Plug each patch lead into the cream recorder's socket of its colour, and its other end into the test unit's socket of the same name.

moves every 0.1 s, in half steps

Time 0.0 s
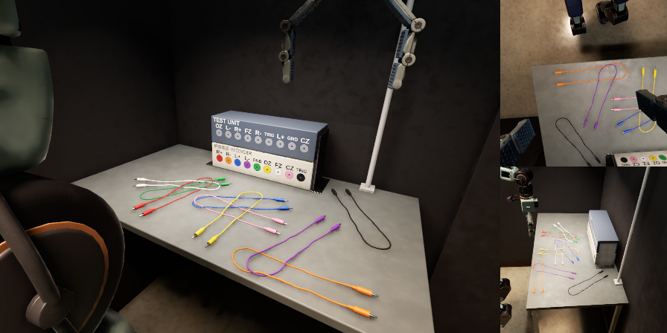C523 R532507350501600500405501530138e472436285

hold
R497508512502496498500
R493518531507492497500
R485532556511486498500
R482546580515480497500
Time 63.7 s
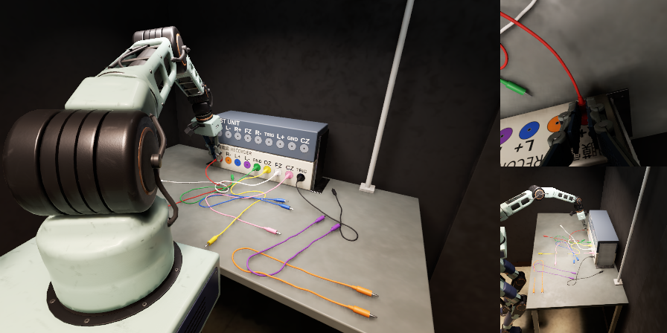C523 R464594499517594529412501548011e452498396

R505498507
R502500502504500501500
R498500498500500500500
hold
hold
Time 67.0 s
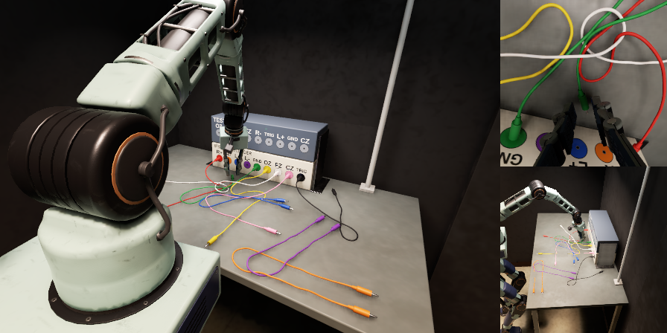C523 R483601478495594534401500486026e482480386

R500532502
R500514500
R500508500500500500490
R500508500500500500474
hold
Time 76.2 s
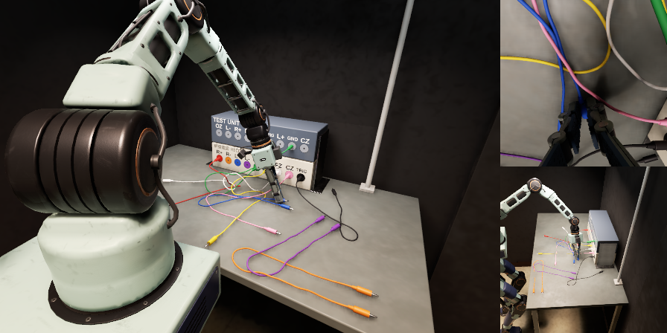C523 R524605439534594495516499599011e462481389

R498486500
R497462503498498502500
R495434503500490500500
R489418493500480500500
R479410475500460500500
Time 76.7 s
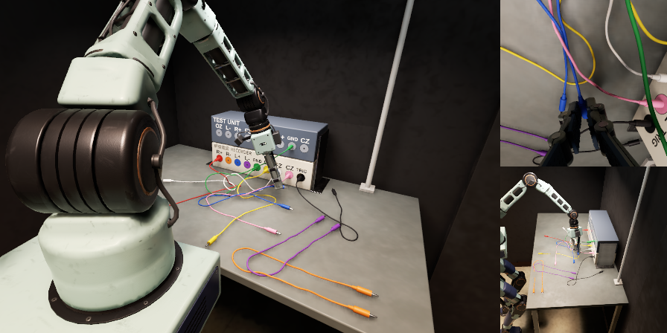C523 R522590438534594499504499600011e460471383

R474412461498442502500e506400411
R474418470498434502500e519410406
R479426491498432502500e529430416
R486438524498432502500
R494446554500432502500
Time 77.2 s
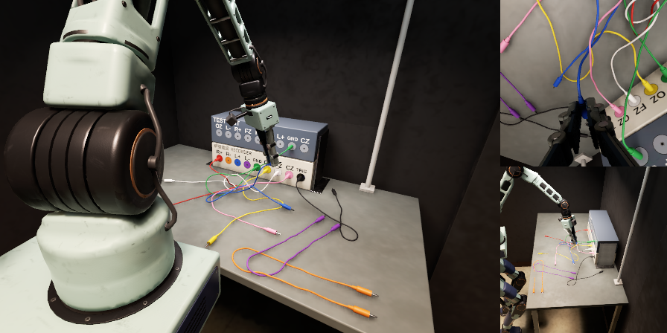C523 R516569437528594519444500583011e466450361

R503458579500432500500
R507466594500434500500
R511482587500450500500
R516498573502466500500
R515512553502482500500
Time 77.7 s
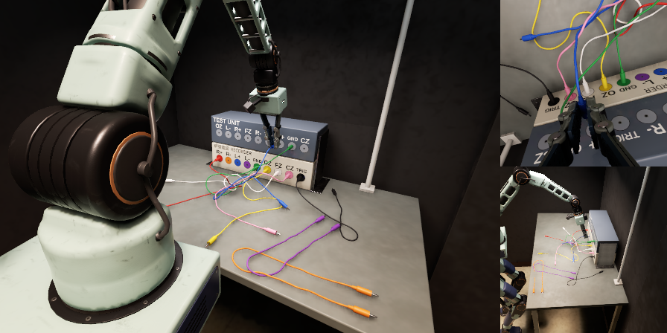C523 R519563458517594529413500549011e479455364

R513518532
R507512514
hold
hold
hold
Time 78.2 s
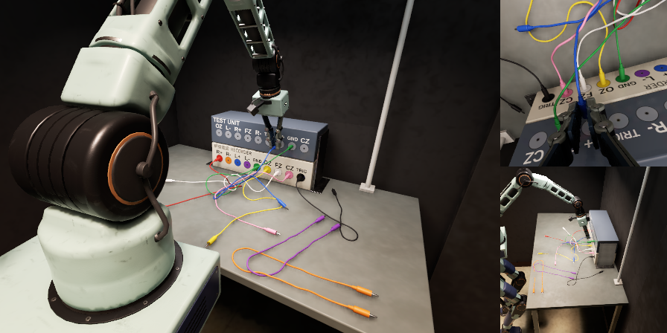C523 R521565461517594530412500548011e481458368

R504502509
R507502516
R507502516
R505500513
R506500512
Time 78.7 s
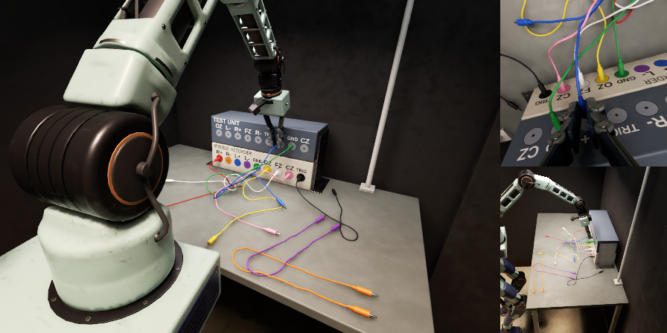C523 R522566465517594530412500548011e482460370

R506500510
R506500510
hold
hold
hold
R505500507502498498500
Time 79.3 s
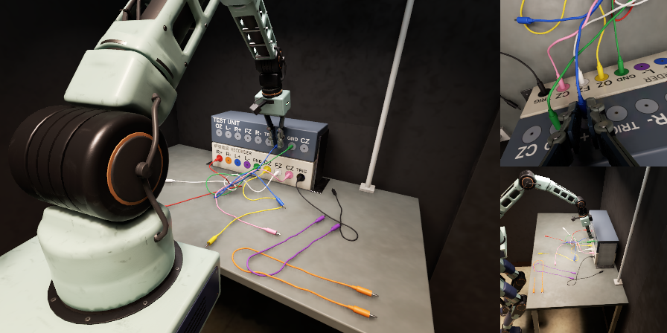C523 R523566465516594530412500548010e483461371

R507498514
R509496516502500498500
R512496521504500499500
R513496523507500497500
R513494525
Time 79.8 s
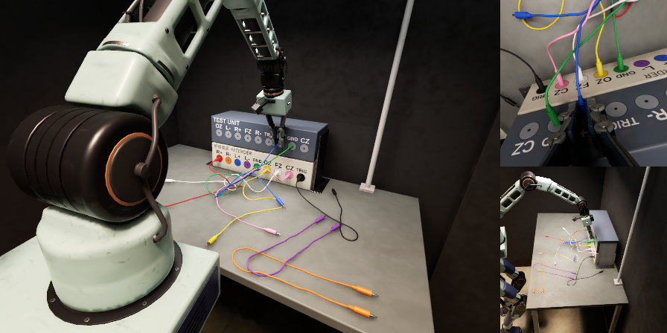C523 R524566467516594530412500548010e484463372

hold
hold
R507496514
R505498507505500497500
R502500502502500498500
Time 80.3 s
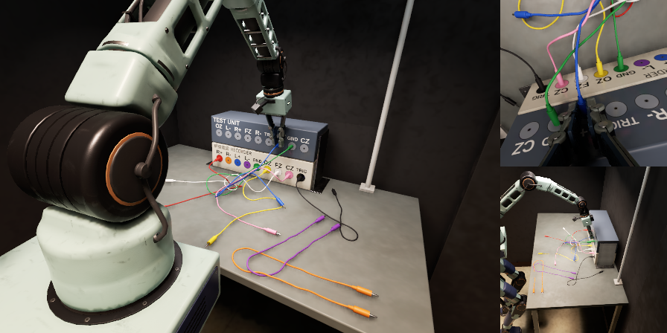C523 R524566467517594530412500548010e484463372

R498500498500500500500
hold
hold
hold
hold
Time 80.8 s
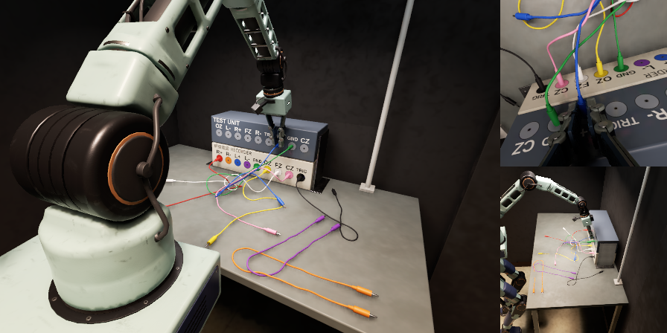C523 R524566467517594530412500548010e484462372

R498500498500500500515
hold
hold
hold
R498490498
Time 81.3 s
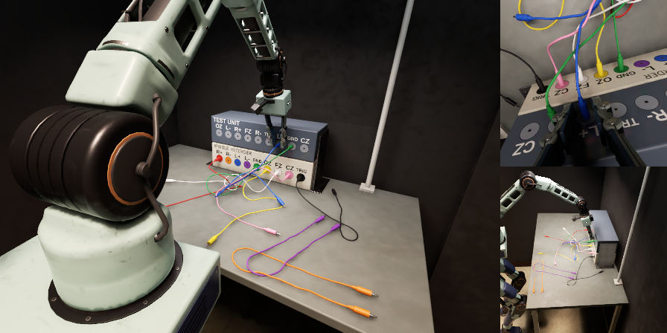C523 R523565467517594530412500548026e483462372

R494470490
R496460472500510500500
R507460450500528500500
R519482433500548500500
R532512423500564500500
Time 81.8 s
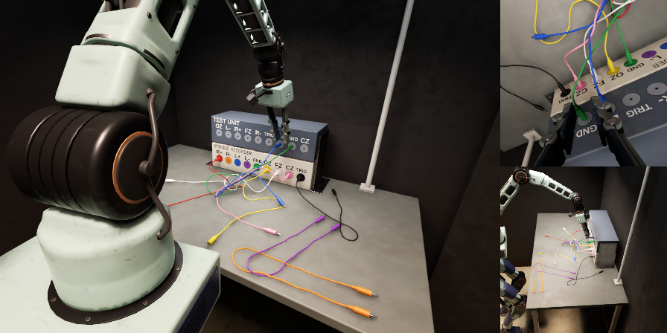C523 R526558455524594525428500569026e478455365

R540534421498570500500
R542540421498574500500
R536540424500574500500
R528542430500574500500
R516548438498574500500
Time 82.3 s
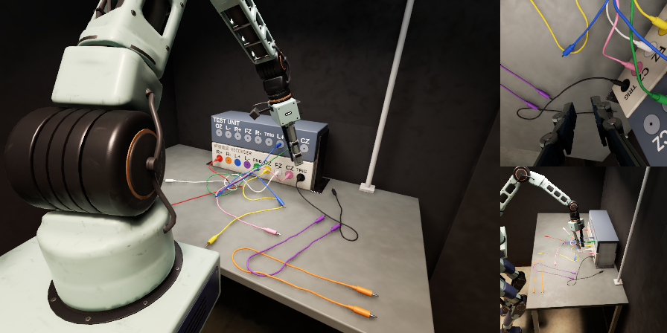C523 R535570434534594504490499599026e470456369

R503556451498574500500
R484562470498572498500
R467568484498568498500
R462560497500554500500
R469546499500540500500
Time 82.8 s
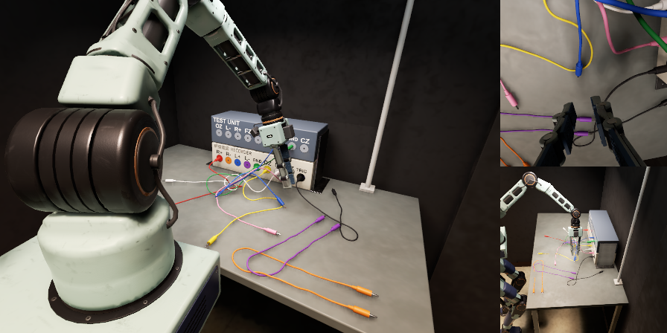C523 R529586428530594484548500588026e464470382

R482526500500524500500
hold
R498502500
hold
hold
